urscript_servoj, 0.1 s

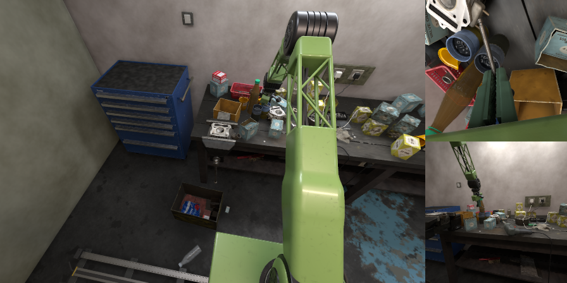R joints -2 59 85 3 17 -75, 1067 37 208, 34 2 -94, -91 27 -32, 5. Torso joints 878. Base. Camera 19 208 995, 64 11 -76, 17 -99 0
servoj([-0.0334, 1.0222, 1.4819, 0.0448, 0.2883, -1.3130])
rq_move(244)
set_torso([0.878])
set_base([0.000, 0.000, 0.0000])

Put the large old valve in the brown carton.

servoj([-0.0329, 1.0218, 1.4822, 0.0494, 0.2873, -1.3178])
rq_move(255)
set_base([0.000, 0.049, -0.0008])
